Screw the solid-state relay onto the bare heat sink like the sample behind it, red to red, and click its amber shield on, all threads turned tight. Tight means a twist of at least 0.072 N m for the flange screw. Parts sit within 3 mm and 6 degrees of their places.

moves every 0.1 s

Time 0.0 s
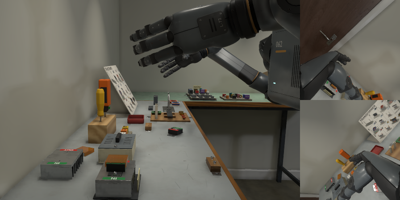C509 R523502520447533422429534562096t517487622i529606624m506607625r482607621e637532535 L507488378460516590587474543096t517513622i529394624m506393625r482393621e608534315

hold
B500500494
B500500479
B500500461
R501500502 L500500502 B500500453
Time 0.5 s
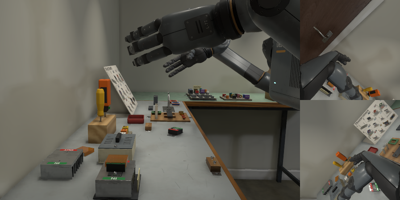C509 R530502527442533426434534567096t517487622i529606624m506607625r482607621e643532534 L503488387467516593590474536096t517513622i529394623m506393625r482393621e602534316

B500500460
B500500479
hold
R499499497 L500500497
hold
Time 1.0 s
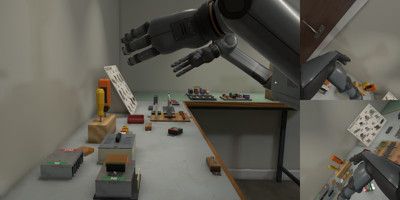C509 R536502532437533429438534571096t517487622i529606623m506607625r482607621e651532532 L501488394473516595591474531096t517513622i529394623m506393625r482393621e593534319

L500500500
R500501501
hold
hold
hold
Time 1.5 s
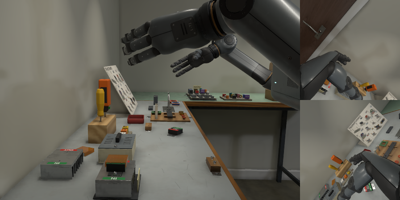C509 R536503532438533429438534571096t517487622i529606623m506607625r482607621e651532532 L501488394472516595591474531096t517513622i529394623m506393625r482393621e593534318

R500503500 L500503500
R500509500e500509500 L500509500e500509500
R500516500e500517501 L500516500e499517500
R500522500e500522499 L500523500e501522500
R500526500e501523497 L500526500e504523501
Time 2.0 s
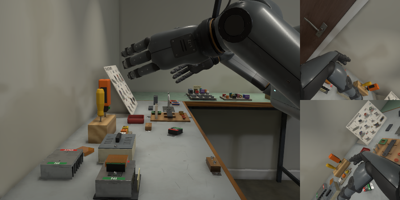C509 R536509532438533429438534571096t517487622i529606623m506607625r482607621e651538532 L501495394472516595591474531096t517513622i529394623m506393625r482393621e594540319

R500525500e501522498 L500524500e503523501
R500520500e500520500 L500520500e500520500
R500519500e500520501 L500519500e500520500
R500519500e500520501 L500519500e499520500
R500520500e500520501 L500520500e499520500
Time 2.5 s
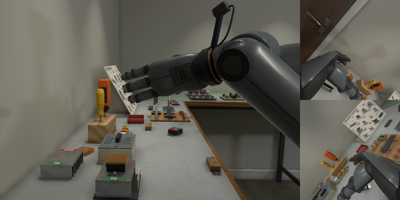C509 R536523532438533429438534571096t517487622i529606623m506607625r482607621e652550531 L501508394473516595591474531096t517513622i529394623m506393625r482393621e594552319

R500519500e499520501 L500519500e499520499
R500514500e498518504 L500514500e495517498
Re498510504 L500506500e495510498
R500501500
hold
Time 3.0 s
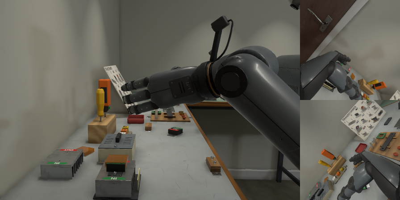C509 R536527532437533429438534571096t517487622i529606623m506607625r482607621e651557533 L501513394472516595591474531096t517513622i529394623m506393625r482393621e593559318

hold
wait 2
Rm500495500r500499500
Rm500471496r502482501
Rm500447478r504452490
Ri500499500m500446461r505437462
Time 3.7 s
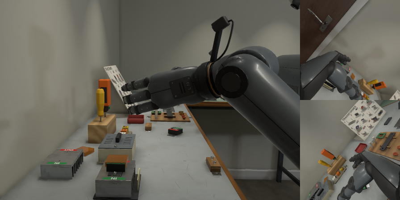C509 R536528532438533429438534571088t517487622i529606623m506578620r484586622e651557533 L501513394473516595591474531096t517513622i529394623m506393625r482393621e593559318

Rm500467456r503455450
Rm500488471r501481461
Rm500497487r500497479
Rm500499496r500500492
Rr500500495
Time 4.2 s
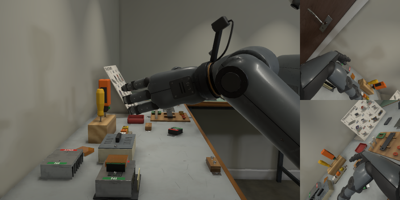C509 R536528532438533429438534571071t517487622i529605624m506544576r487540569e651557533 L501513394472516595591474531096t517513622i529394623m506393625r482393621e593559318

R499500499499500500500
R497500496497499500500
R494500492494498499500
R491501487490497498500
R487501482486496497500e484504506
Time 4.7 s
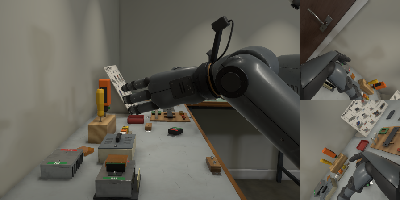C509 R534527529439529426437540567071t517487622i529605624m506544575r487540567e649557534 L501513394472516595591474531096t517513622i529394623m506393625r482393621e593559318

R485500478483494495500e479506508
R483501474481493493500e476504510
R482501469479493491500e474503511
R481501464477492488500e471502511
R481501461477491485500e467500512
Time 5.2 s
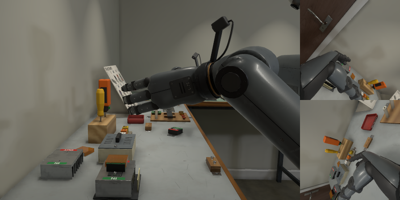C509 R524527512453504412439571535071t517487622i529605624m506544575r487540567e635559539 L501513394472516595591474531096t517513622i529394623m506393625r482393621e593559318

R482502458477490482500e465498512
R484503456478490478500e463496512
R486505455480490474500e461493511
R488507456483490470500
R491509457486491467500
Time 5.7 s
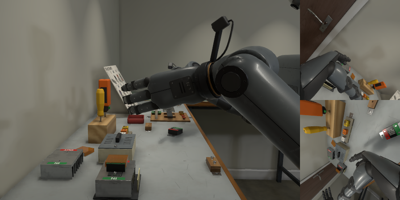C509 R517528490467485407470595496071t517487622i529605624m506544575r487540567e614556545 L501513394472516595591474531096t517513622i529394623m506393625r482393621e593559318

R494512459490492464500
R497515463495494461500e461479508
R499517469499496460500e464475508
R501518476503499459500e467473507
R502520483507502458500e469472505
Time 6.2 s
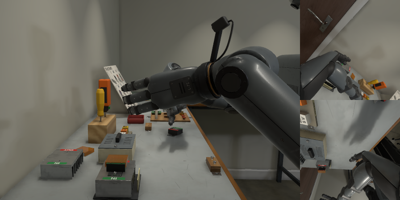C509 R515537469470500405548586485071t517487622i529605624m506544575r487540567e593545549 L501513394472516595591474531096t517513622i529394623m506393625r482393621e593559318

R503520490510504459500e472470504
R503519498513507460500e476470503
R503517506515509461500e480468503
R502514512516511463500e483467502
R502511517518513465500e488468502
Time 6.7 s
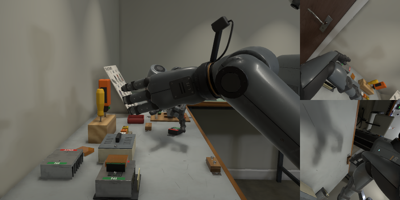C509 R516549469474545415594533489071t517487622i529605624m506544575r487540567e581528551 L501513394472516595591474531096t517513622i529394623m506393625r482393621e593559318

R502508521518515468500e490470501
R501504525518516470500e494470501
R501500527517517472500e495474500
R501497527515517475500e499476501
R502496526514516477500e501476501
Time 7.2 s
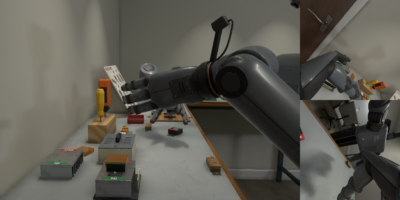C509 R518552483488580442592487463071t517487622i529605624m506544575r487540567e578512551 L501513394472516595591474531096t517513622i529394623m506393625r482393621e593558319

R501494525513515480500e501479500
R501492523511514482500e502482500
R501492521509514484500e502486500
R502492518508512487500e502489500
R502493515507509490500e503489500
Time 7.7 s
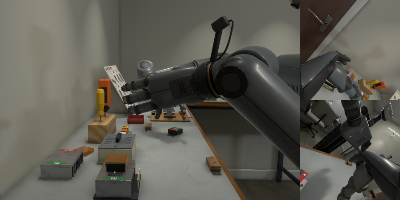C509 R519548496504592461571470436071t517487622i529605624m506544575r487540567e579503551 L501513394473516595591474531096t517513622i529394623m506393625r482393621e593559319

R501495512505507492500e503491500
R500496508503505495500e502495500
R500497505502503497500e501497500
hold
hold
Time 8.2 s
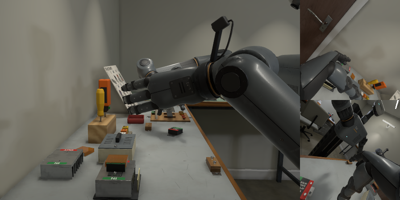C509 R519546500509593465562468429071t517487622i529605624m506544575r487540567e579500551 L501513394473516595591474531096t517513622i529394623m506393625r482393621e593559319

hold
hold
R499504501504500498500t500502501i499494502
R497508503509500497500t500507502i499490502
R495511503513500496500t500511501i499491501
R495511502515500495500
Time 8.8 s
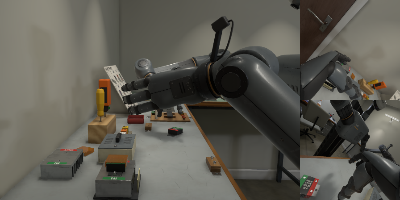C509 R518549501512596474561472426063t517491623i528598625m506544575r487540567e576500550 L501513394472516595591474531096t517513622i529394623m506393625r482393621e593559319

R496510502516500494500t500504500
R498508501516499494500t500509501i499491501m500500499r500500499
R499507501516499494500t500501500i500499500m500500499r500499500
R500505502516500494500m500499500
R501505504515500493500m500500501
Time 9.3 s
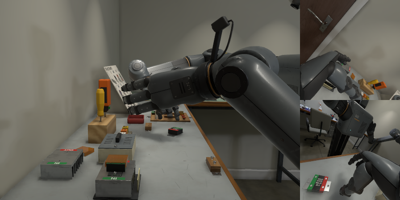C509 R517554503523597503560489421049t517501624i528591626m506544574r487540566e568500545 L501513394472516595591474531096t517513622i529394623m506393625r482393621e593559319

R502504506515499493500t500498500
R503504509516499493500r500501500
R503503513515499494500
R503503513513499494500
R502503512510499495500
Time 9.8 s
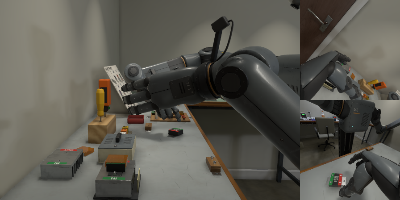C509 R519556510535588533561505421054t517499624i528594625m506544575r487540567e563499541 L501513394472516595591474531096t517513622i529394623m506393625r482393621e593559319

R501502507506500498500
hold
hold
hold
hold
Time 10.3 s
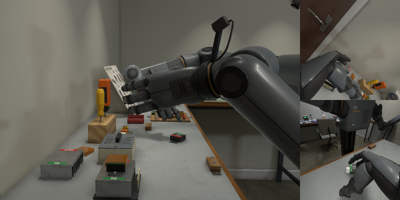C509 R519556512537585537561508421054t517499624i528594625m506544575r487541567e562499541 L501513394473516595591474531096t517513622i529394623m506393625r482393621e593559319

R504497487498497502500
R508494473497493504500e502493500
R508494462497490504500e495492494
R506497456498489501500
R502504461502490498500
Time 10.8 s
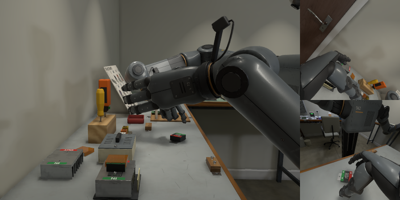C509 R522554497528588538571508430054t517499624i528594625m506544575r487541567e560496538 L501513394473516595591474531096t517513622i529394623m506393625r482393621e593559319

R498510472504493496500 L499500499
R499509486503497496500 L500500500
R500504496
R501500500500500500500
hold
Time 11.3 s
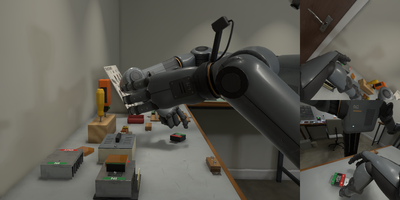C509 R522557489529585544575508435054t517499624i528594625m506544575r487541567e554498532 L501513394472516595591474531096t517513622i529394623m506393625r482393621e593559319

hold
hold
hold
R502507503t500503500i500497500
R505514506t500505500i500495500
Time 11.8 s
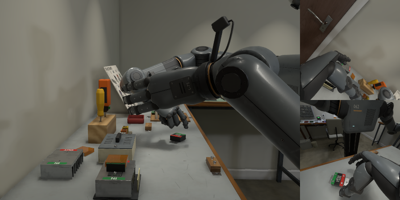C509 R522558490529585544575508435053t517499624i528594625m506544575r487541567e554499533 L501513394473516595591474531096t517513622i529394624m506393625r482393621e593559319

R508520508
R509523509t500504500i500495500
R508524510t500504500i500495500
R508522509t500504500i500495500
R506516507t500504500i500495500
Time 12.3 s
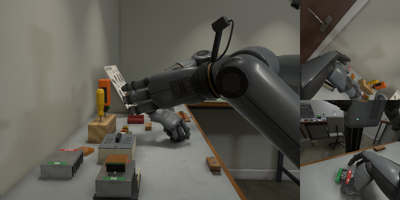C509 R527570495529585544575508435042t517506624i527585625m506544575r487541567e557503536 L501513394473516595591474531096t517513622i529394624m506393625r482393621e593559319

R504510505t500504500i500495500
R502505502i500495500
Rt500503500i500495500
R500502501i500495500
Rt500503500i500495500
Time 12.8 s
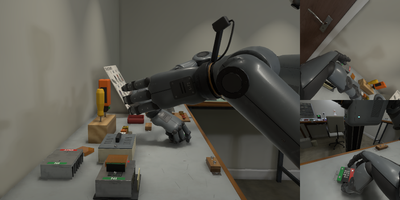C509 R528573496530585544575507435035t517510624i527581625m506544575r487541567e557504537 L501513394472516595591474531096t517513622i529394623m506393625r482393621e593559319

Rt500503500
Rt500503500i500495500
Rt500504500
Ri500495500
Rt500504500
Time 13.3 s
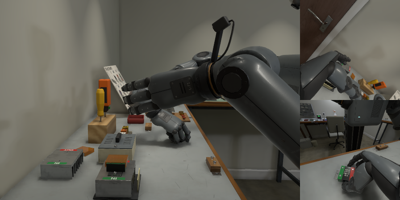C509 R528573496530585544575507435030t517514624i526579625m506544575r487541567e557504537 L501513394472516595591474531096t517513622i529394623m506393625r482393621e593559319

Rt500504500i500499500
hold
R499501501t499504500
R500495501t499504500
R500487500t499504500
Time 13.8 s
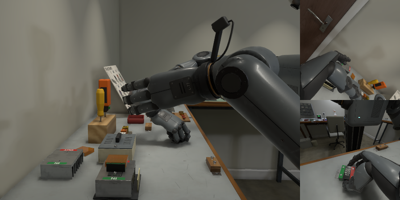C509 R528571496529585544575508435026t517518624i526578625m506544575r487541567e558503537 L501513394473516595591474531096t517513622i529394623m506393625r482393621e593559319

R500482499t500504500i500501500
R500483500t500504500i500501500
R500490500t500504500
Rt500504500
Rt500504500
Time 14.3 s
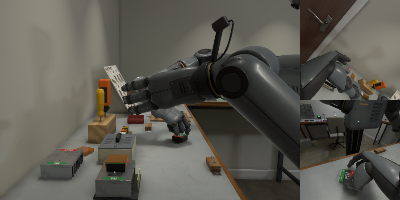C509 R528566496529585544575508435021t517523624i526579625m506544575r487541567e559501538 L501513394473516595591474531096t517513622i529394623m506393625r482393621e593559319

Rt500504500
Rt500504500
Rt500504500
Rt500504500
Rt500504500
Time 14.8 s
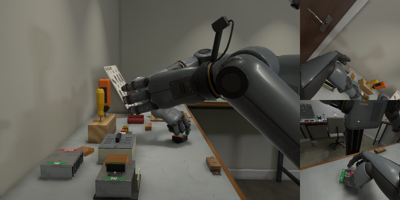C509 R528566496529585544575508435015t517530624i526579625m506544575r487541567e559501537 L501513394473516595591474531096t517513622i529394623m506393625r482393621e593559319

Rt500504500
Rt500504500
Rt500504500
Rt500504500
Rt500504500
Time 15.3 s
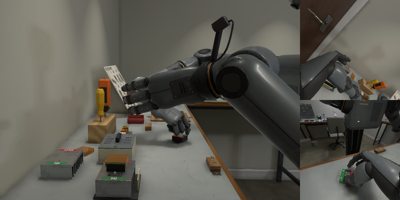C509 R528566496529585544575508435009t517536624i526579625m506544575r487541567e559501537 L501513394473516595591474531096t517513622i529394623m506393625r482393621e593559319

Rt500504500
Rt500504500
Rt500505500
Rt500501499i500498500
Rt501506497i500491499m500500498r500500499
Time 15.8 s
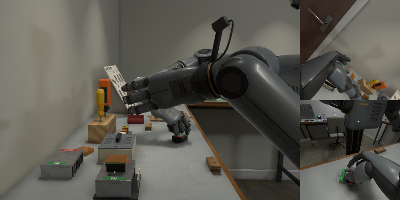C509 R528566496529585544575508435003t517541623i526578625m506544575r487541567e559501537 L501513394473516595591474531096t517513622i529394623m506393625r482393621e593559319

Rt500502500i500497500m500500499r500499500
Ri500495500
Ri500496500m500500501
hold
Ri500495500r500501500
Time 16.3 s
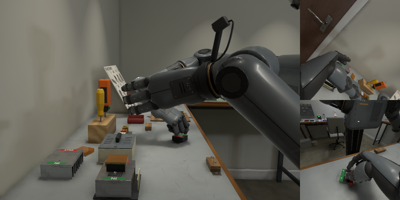C509 R528566496529585544575508435000t517543624i526570625m506544575r487540567e559501537 L501513394473516595591474531096t517513622i529394623m506393625r482393621e593559319

Ri500496500
Ri500496500
Ri500496500
Ri500496500
Ri500496500
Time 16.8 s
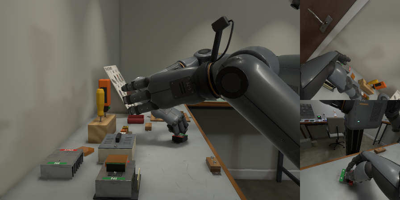C509 R528566496529585544575508435000t517543624i525564625m506544575r487541567e559501537 L501513394473516595591474531096t517513622i529394623m506393625r482393621e593559319

Ri500496500
Ri500496500
R498495500500497500500i500496500
R493487498500490500500i500495500
R487483496500481500500i500495500e486484482
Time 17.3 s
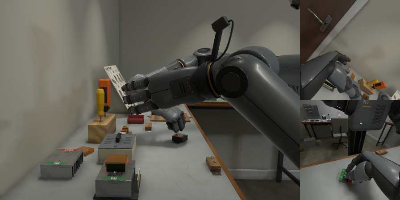C509 R525562496524585547582508443000t517543624i524557625m506544575r487541567e557500536 L501513394473516595591474531096t517513622i529394623m506393625r482393621e593559319

R482484494500474500500i500495500e482475473
R480485494501471500500i500495500e482470468
R479485495501470500500t500501499e486467466
R479485495501469500500t501508497i500493497m500500499r500500499e491466466
R479485495501469500500t501512496i499489495m500500497r500500497e495470470
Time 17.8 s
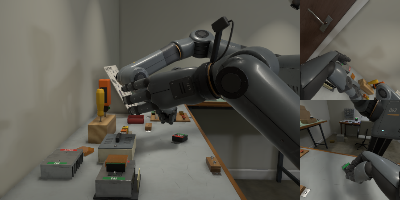C509 R514555493499584554599508490000t517542624i524553625m506544575r487541567e549484519 L501513394472516595591474531096t517513622i529394623m506393625r482393621e593559318

R480485494500469500500t501506498i500495497e499471473
R480486495500469500500t501503499i500497499m500500497r500500497e502476479
R480485495501469500500i500498499m500500497r500500497
R480485495501470500500m500500497r500500497
R479486494501470501500m500500497r500501498
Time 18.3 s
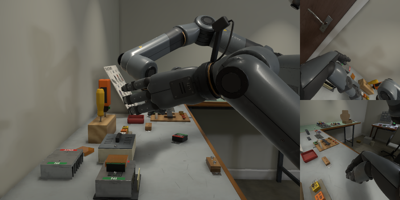C509 R501546490467584543586508551000t516543623i524554625m506544570r487541561e550472509 L501513394473516595591474531096t517513622i529394623m506393625r482393621e593559319

R479486493501469501500
R479485493501469501500
R479486493501469501500t501502499
R479487493501470501500
R478487491501470501500
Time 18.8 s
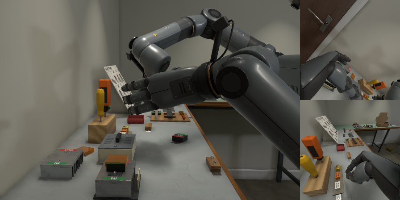C509 R488539485447583518543507590000t516543623i524554625m506544568r487542561e555466511 L501513394473516595591474531096t517513622i529394623m506393625r482393621e593559319

R478487490500469502500m500500501
R478488489500469502500
R477489488500470503500
R476490486500470503500
R476492484500469503500
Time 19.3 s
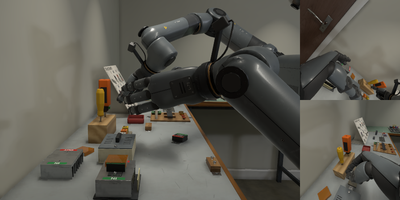C509 R475533476442580486486507599000t516543623i524554624m506544569r487542561e562463518 L501513394473516595591474531096t517513622i529394623m506393625r482393621e593559319

R475495482499469503500
R474497480498470504500
R473500477497470504500
R471505473497470504500
R469510470496470505500
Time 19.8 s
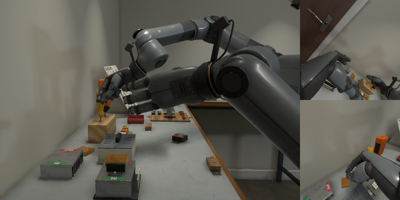C509 R462532463453576455438507578000t516543623i524554624m506544569r487542561e561469525 L501513394472516595591474531096t517513622i529394623m506393625r482393621e593559318

R469515466494470505500e482524499
R469521462493471504500
R470524463493475504500
R473524468494480503500
R477522472494483503500
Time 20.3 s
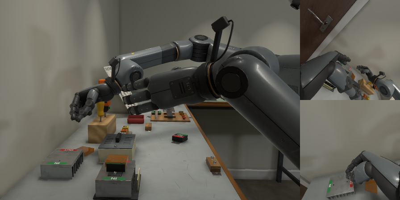C509 R446543441479567429406507535000t516543623i524554624m506544569r487542561e549488521 L501513394472516595591474531096t517513622i529394623m506393625r482393621e593559318

R480521474494485502500
R482523476494487501500
R483526476494488501500
R487528482495492501500
R494527492497497500500
